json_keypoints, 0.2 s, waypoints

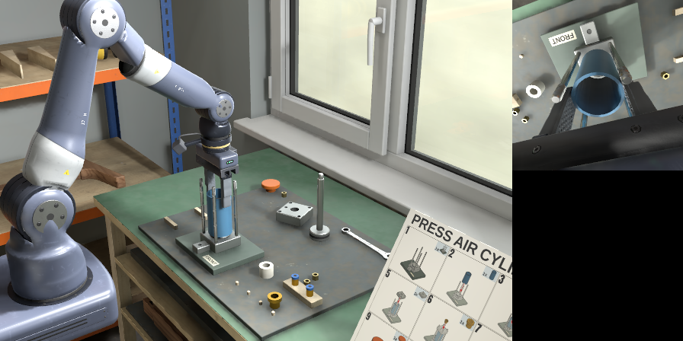R 472 25 154, 0 0 -100, 1 100 0, 56. Base. Camera -234 -1166 826, 52 76 -40, 82 -57 -2
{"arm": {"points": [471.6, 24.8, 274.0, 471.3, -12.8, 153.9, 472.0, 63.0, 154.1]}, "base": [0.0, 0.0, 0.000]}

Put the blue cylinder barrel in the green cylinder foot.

{"arm": {"points": [472.2, 25.2, 273.7, 472.1, -7.5, 153.6, 472.7, 58.7, 153.8]}, "base": [0.1, 0.0, 0.000]}
